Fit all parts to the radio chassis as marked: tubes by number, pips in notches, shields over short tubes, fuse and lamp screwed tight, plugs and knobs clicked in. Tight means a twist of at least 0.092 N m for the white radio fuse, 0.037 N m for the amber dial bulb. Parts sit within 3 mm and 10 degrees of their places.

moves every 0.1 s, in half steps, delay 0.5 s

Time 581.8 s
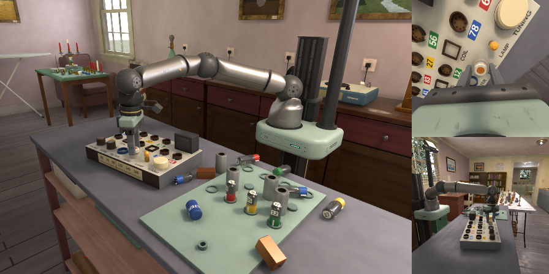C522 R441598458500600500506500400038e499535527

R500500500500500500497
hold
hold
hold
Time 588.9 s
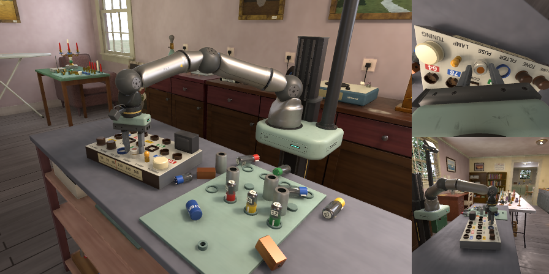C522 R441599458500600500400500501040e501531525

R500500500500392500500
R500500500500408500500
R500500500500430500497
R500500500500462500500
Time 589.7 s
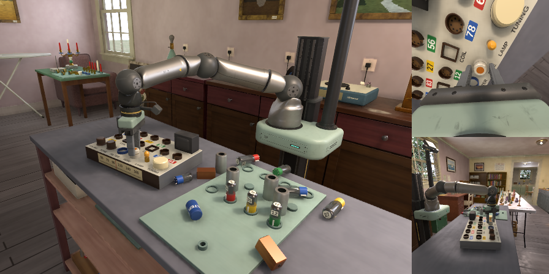C522 R441599458500600500506500400037e499536527

R500500500500500500497
hold
hold
hold
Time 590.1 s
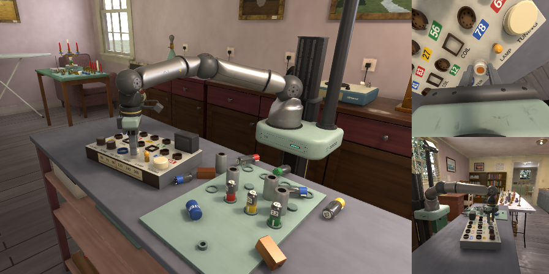C522 R441599458500600500512500401031e499536527

R501500498500524500500
R501500498500552500500
R500500500500572500500
R500500500500586500500
R501498498500594500507
R501496498500596500500
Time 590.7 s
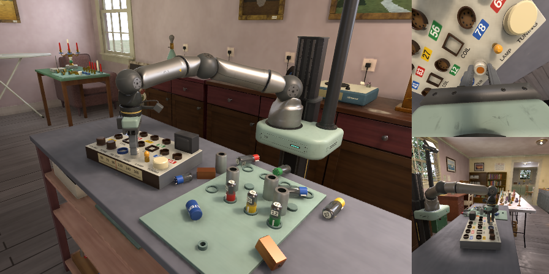C522 R441599458500600500505500400031e499536527

R500496500500596500500
R500496500500594500500
R500498500500594500500
R500498500500596500500e503496499
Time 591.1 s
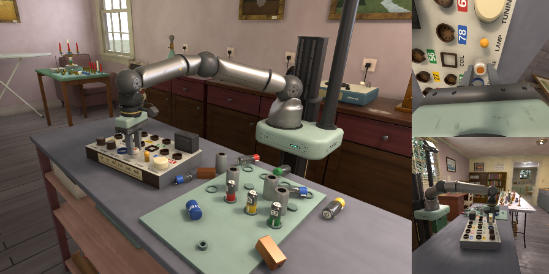C522 R441599458500600501446500416032e500534526

R499498502500596500500
R501500503500596500500
R501500503500596500500
R502500501501592498500
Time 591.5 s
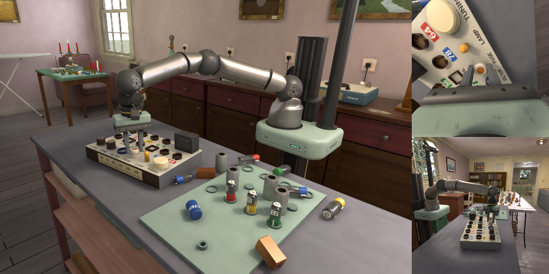C522 R441598457500600500404500472031e501531525

R502500501501578498500
R501500498500562500500
R501500498500536500500
hold
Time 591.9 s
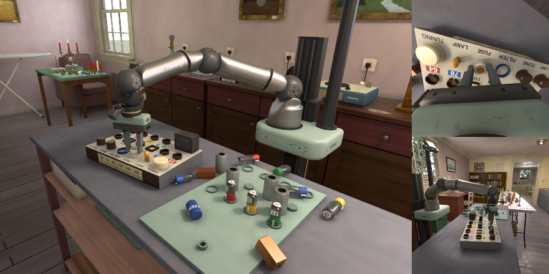C522 R441598458500600500409500542031e502530524

hold
R502500501500500500510
R502500501500500500509
hold
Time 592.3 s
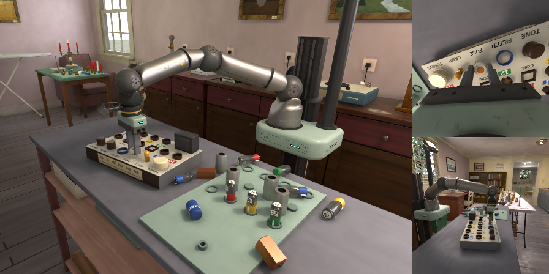C522 R441598458500600500437500577031e502528523

hold
hold
hold
R505470498500502500500
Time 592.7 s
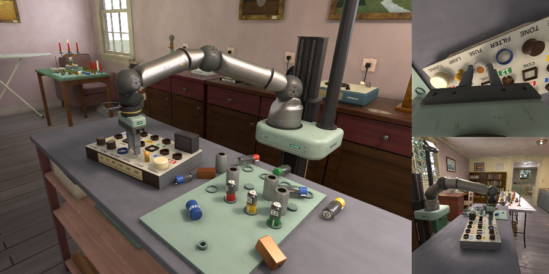C522 R441598458500600500437500578040e502528523

R517444496499506497504
R557452490500520489500
R596478483503534482500
R619494479503540480500
R624504477504544478500
R624512477507544477500
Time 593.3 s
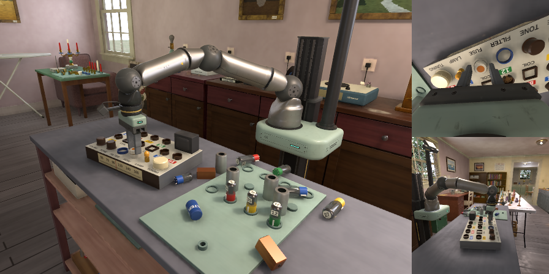C522 R442594457500600500438500579041e504525524

R624518477509542476500
R617530479510540478500
R603542482510536480500
R571552489508524486500
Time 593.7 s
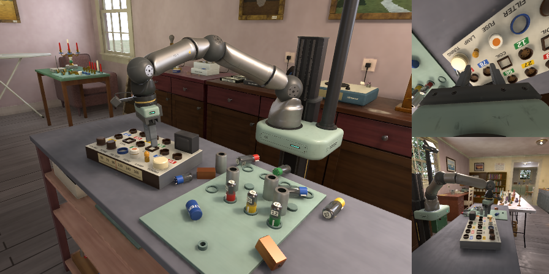C522 R464590454513599500461505592044e507516528

R536556495503512493500
R514536497
hold
hold
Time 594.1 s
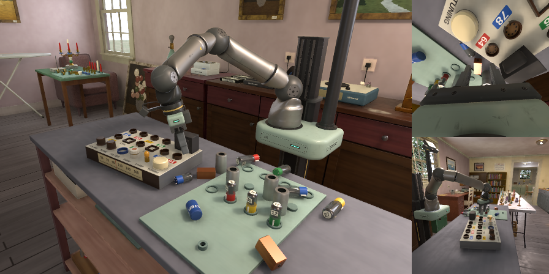C522 R490595449529596500492502600044e509512527

R498502499
hold
R497512501500498500500
R497526501500496500500
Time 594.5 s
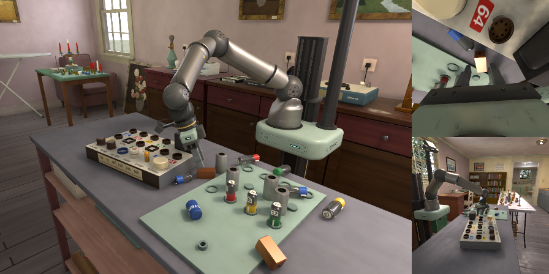C522 R498604448533594499501500600044e508514526

R497538501
R499542502
R500534500
R500522500
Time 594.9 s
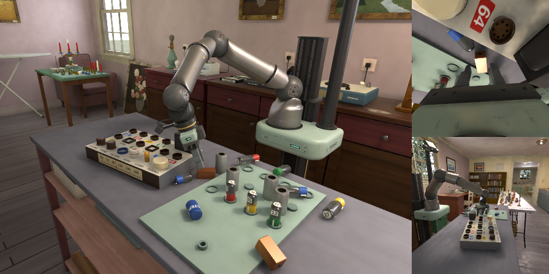C522 R497605448533594500500500600044e508515526

R500512500
hold
hold
R500498500500500500460
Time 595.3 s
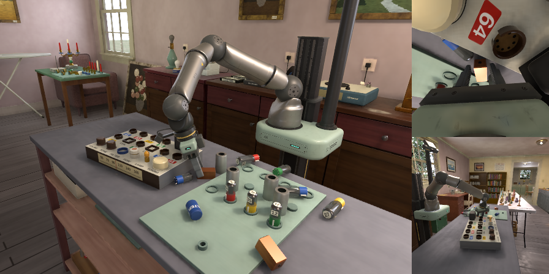C522 R497613448534594500499500600044e506520525

R500500500500500500460
R500500500500500500460
R500500500500500500490
R500500500500500500490
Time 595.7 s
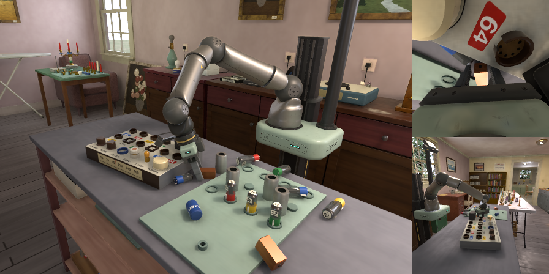C522 R497615448533594500499500600044e505520524

R500500500500500500490
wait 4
R500470500
R499438502
R497412503502500501500
R489398506505502504500
R466398521514506518500e535440503
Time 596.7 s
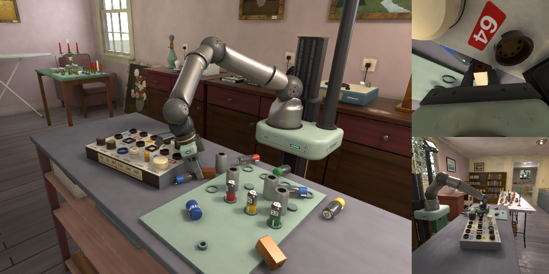C522 R497615448533594500499500600028e505520524

R438408538524512533500
R419424550530516544500
R407438559532518551500
R401458563532518557500
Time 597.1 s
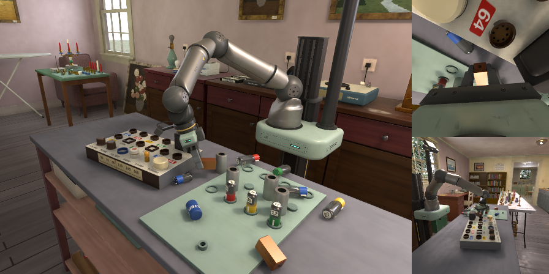C522 R496600448533595501499499600028e510511526

R398476564528518560500
R397492563525518563500
R397506563523516564500e510496478
R400518560520514565500e500508477
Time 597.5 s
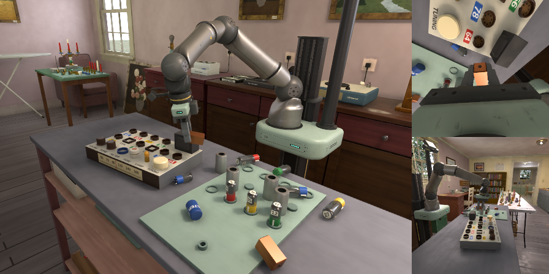C522 R482581457507598517512483598028e520498524

R400526560517512567500e492520471
R402530561515510568500e484530468
R404532560513506567500e476540467
R418532548509502559500
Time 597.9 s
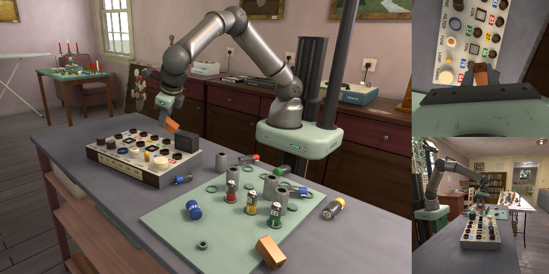C522 R459576471468587538536474590028e525494519

R437530536506500547500
R466520521503500527500
R489508506
hold
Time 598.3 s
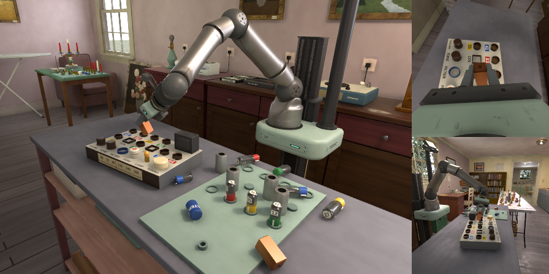C522 R437581485435556551554487583028e522500513

hold
hold
hold
R499502502
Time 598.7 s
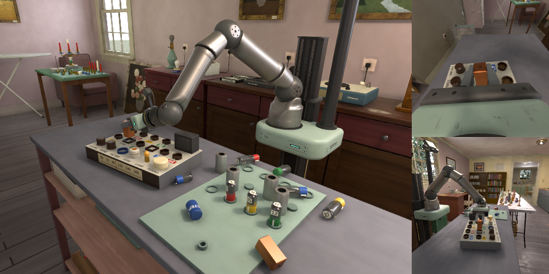C522 R426586491423534554557500582028e518506509

hold
hold
hold
R502508501
R502516501
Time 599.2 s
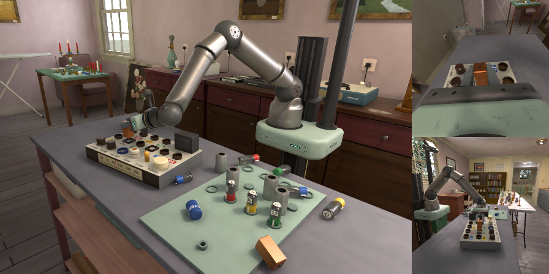C522 R426586491423534553557500582028e518506509

R500518500
R500516500
R500514500
R500514500
R500508500
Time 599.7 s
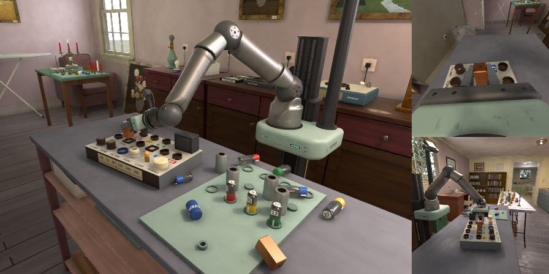C522 R426587492423534553557500582028e518507509

R500508500500500500500
hold
hold
R500516500
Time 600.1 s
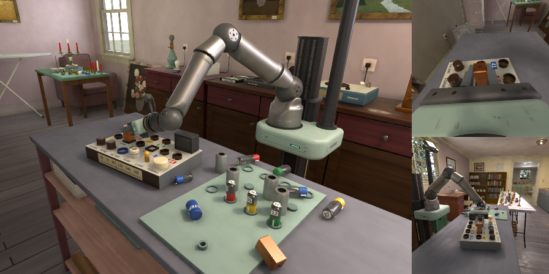C522 R426591491422534553557500582028e517509508

R500524500
R500528500
R500530500
hold
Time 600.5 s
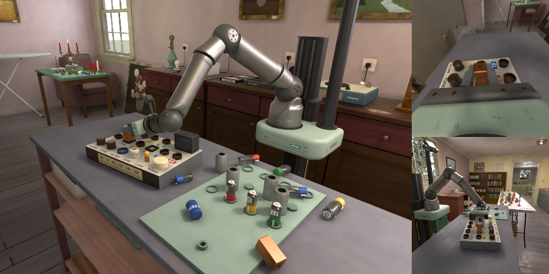C522 R426591491422533554557501582028e517509508

hold
R499534502
R499536502
R499540502
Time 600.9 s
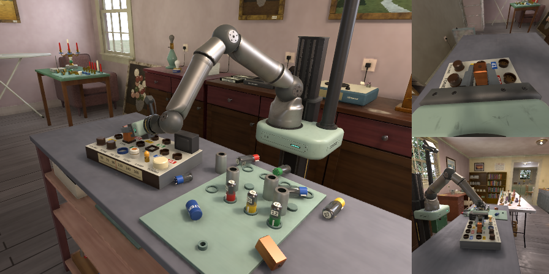C522 R426591491422531554557501582028e516510507

R497544501
hold
hold
R500526500
R500510500
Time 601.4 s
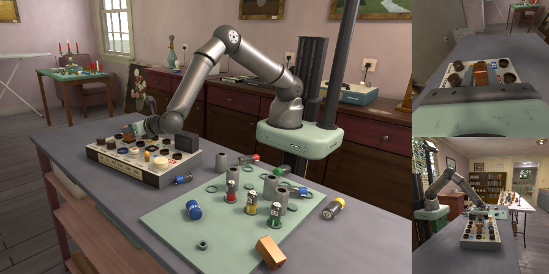C522 R426591491421530554557501582028e516510507

R500504500
R500500500
hold
hold
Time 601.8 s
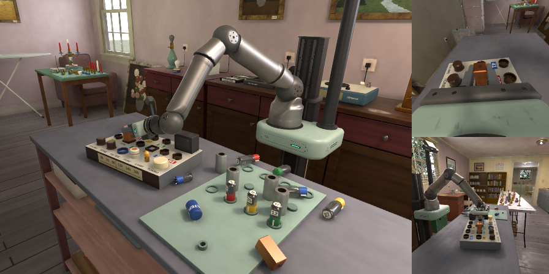C522 R426591491422530554557501582028e516510507

hold
R500500500500500496510
R500500500500500496509
hold
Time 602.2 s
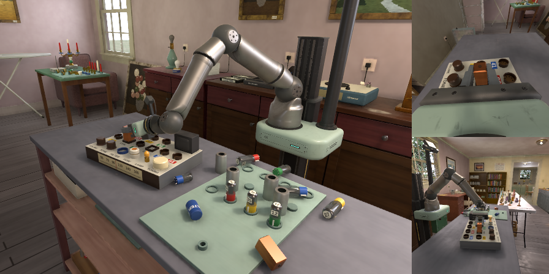C522 R426591491422532554557501582028e517510507

hold
hold
hold
R501470498501498498500
R506444490502496494510
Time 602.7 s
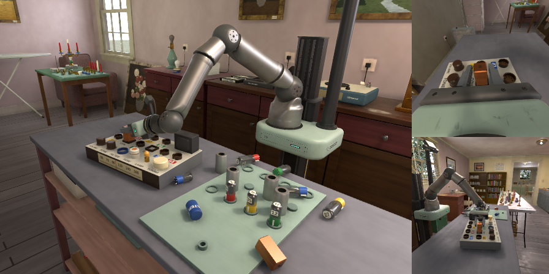C522 R426591491422532554557500582037e517509508

R528452461515490478500
R546476430529482458500
R556494414536476452500
R560506411536472450500e509504478
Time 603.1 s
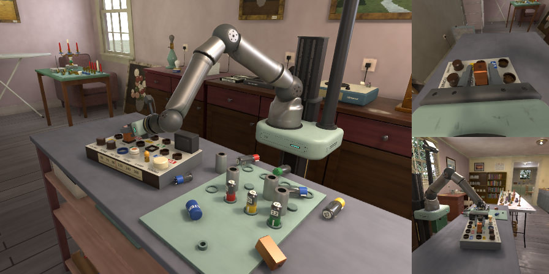C522 R426590491423533554557499582037e518507508

R560514410535470449500
R560512411535468449500
R560510410532464450500
R560512411532462450500
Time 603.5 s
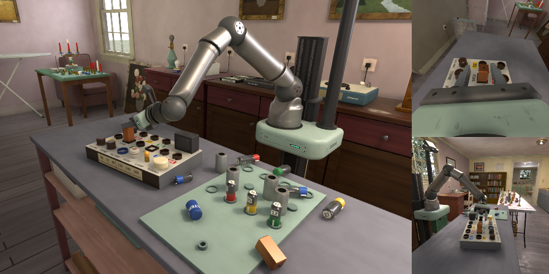C522 R434581480425542551545476586047e523502506

R560512411529460451500
R560512410527458452500
R560514410526456454500
R560516410525454456500
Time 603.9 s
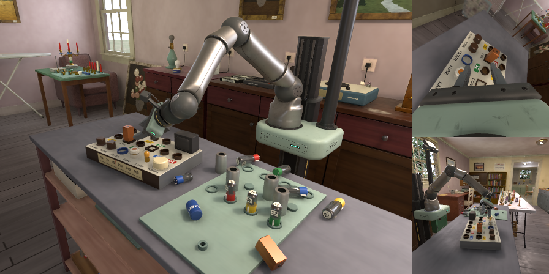C522 R447584460433557548508442581047e525505500

R560522411523452455500
R560526411521450457500
R560528410518448458500
R562528410518446460500
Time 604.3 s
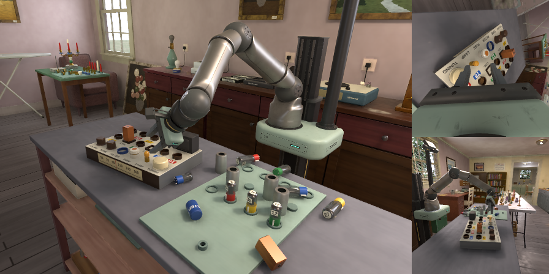C522 R461586440442570542461431561047e526510492

R562528410515444461500
R562526410512444462500
R554524420510448468500
R545522434507456475500
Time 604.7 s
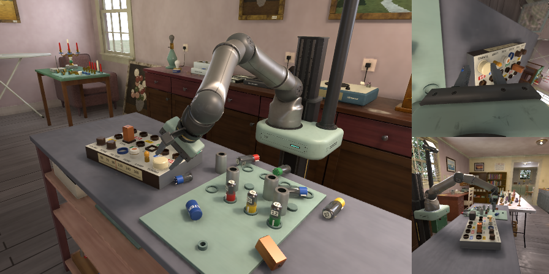C522 R474591420453581536423443528047e528520481

R525512462503474486500
R507504488
R498500499
hold
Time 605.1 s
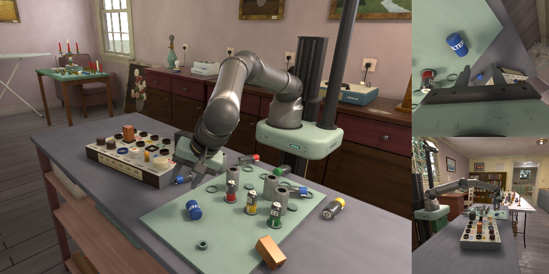C522 R488597401466589528406468486047e534534469

R500502500
R500512500500504500500
R500524500501506498500
R500540500
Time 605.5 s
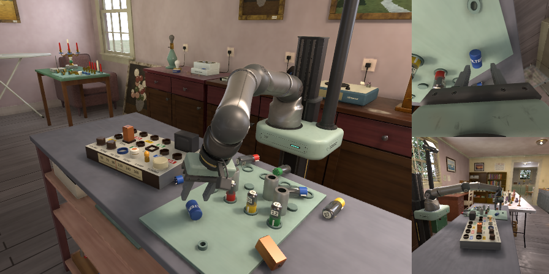C522 R493599394469592525407477470047e537538465

R500546500
R500538500
R500524500
R500512500
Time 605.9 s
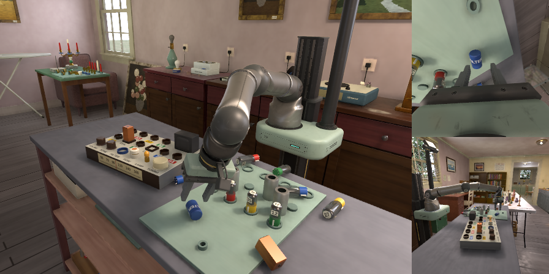C522 R493601394470592526407477472047e538540464

hold
hold
R500500500500500500460
R500500500500500500460
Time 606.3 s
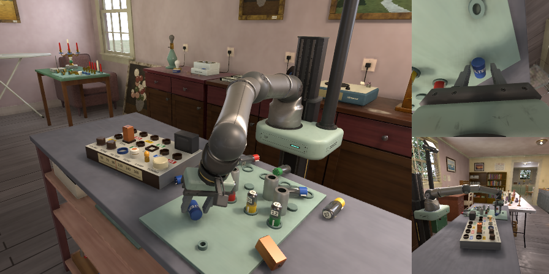C522 R493609394471592526406478472047e537544464

R500500500500500500460
hold
hold
R500500500500500500460
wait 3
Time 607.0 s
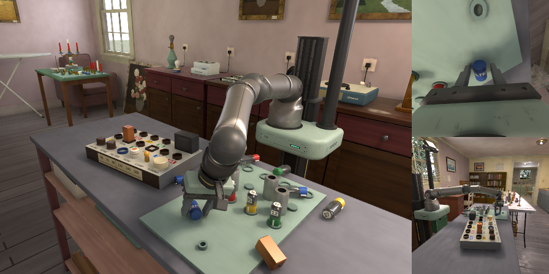C522 R493610394471592526406478472041e537545464

hold
hold
hold
R500498500
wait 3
R486476514496510509500
R471450532493522519500
R451442554485534528500
R438448566479544537500
R433450575477548538500
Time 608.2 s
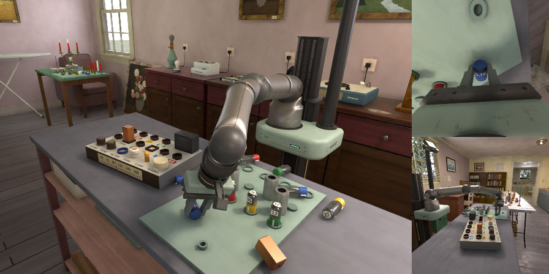C522 R493610394470592526406477473030e537544464

R435450574474548539500
R435450574472546541500
R434452573469544542500e491440557
R434464573467542541500
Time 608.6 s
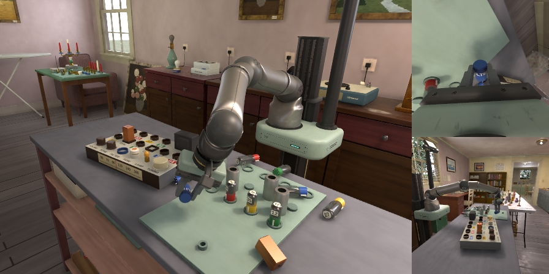C522 R483599404458587525410457499030e530528475

R435474574463540540500
R435480574462538539500
R435484574459536540500
R434488573457534539500
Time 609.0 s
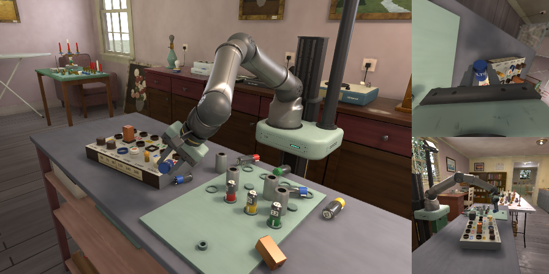C522 R468588421441577525434436539030e527513488

R435490574455532539500
R436496572453528540500e491488535
R436500572451526539500e485496535
R435504574449524538500e482502531
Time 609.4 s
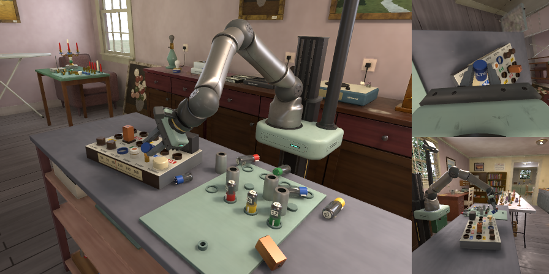C522 R453584437426564523470439573030e527504497

R439508569450520536500
R454526553460514527500
R469540535471510519500
R485528518486506510500
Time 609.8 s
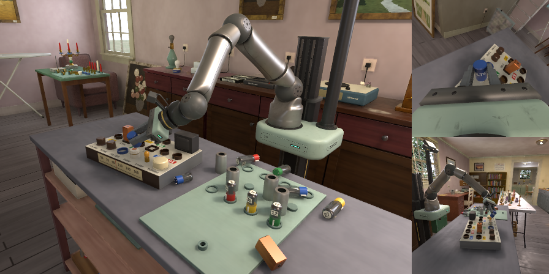C522 R437583456413546520507470595030e525501505

hold
R502498501
hold
R500502500
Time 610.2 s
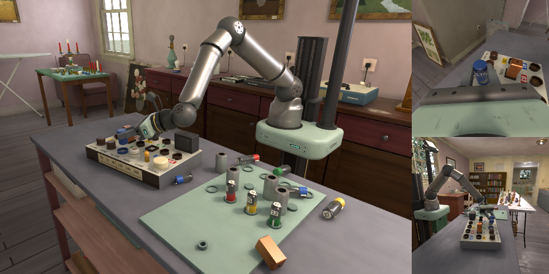C522 R428588466408535518519498598030e519505509

R500508500499500502500
R500516500
R500518500
R500516500
R500518500
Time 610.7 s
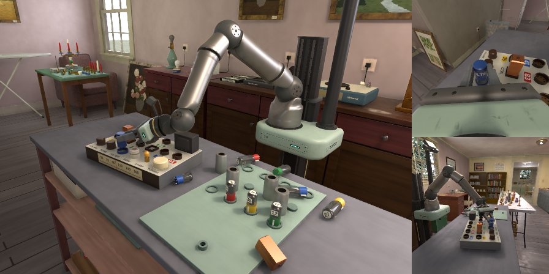C522 R428589466408534518520500598030e518506509

R500520500
R500520500
R500520500
hold
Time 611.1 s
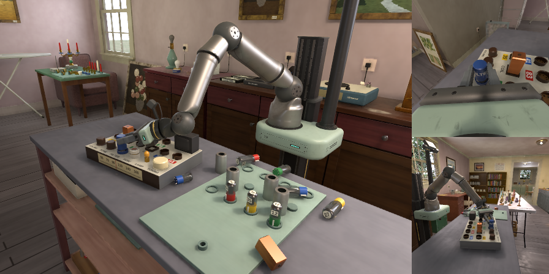C522 R428592466408534518520500598030e517508508

hold
R500526500
R500532500
R500536500
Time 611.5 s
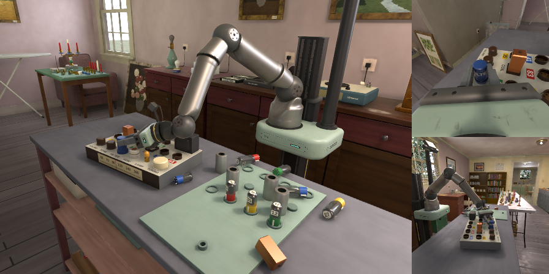C522 R428593467407532519520501598030e517509507

R498536499
R498536499
hold
hold
